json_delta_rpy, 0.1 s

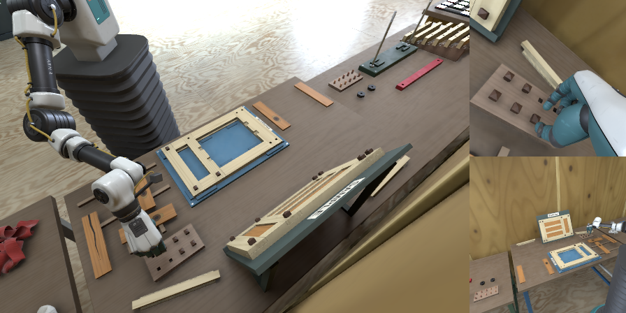R 424 -649 885, 0 0 -100, 71 -70 0, 11, tips 15 29 124, 15 65 125, 6 44 74, -10 40 66, -22 39 59. Base. Camera 718 -814 1560, -16 60 -79, 98 18 -6

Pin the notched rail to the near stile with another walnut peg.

{"arm": {"position": {"x": 0.0, "y": -0.2, "z": -4.7}, "grip": 0.12}}
